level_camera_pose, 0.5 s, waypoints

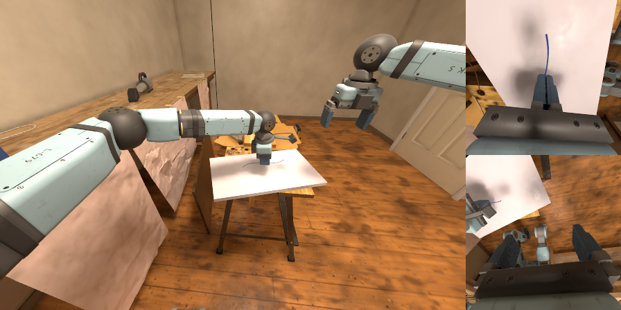R 331 193 435, 0 100 0, 100 0 -9, 94. L 129 385 493, 14 99 3, -21 6 -97, 1. Camera 1223, 0 58 81, 100 0 0
R583548359500600500600500491094 L532596373514599503479506403001

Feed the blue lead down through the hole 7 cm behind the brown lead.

L525587390546588509485518403000
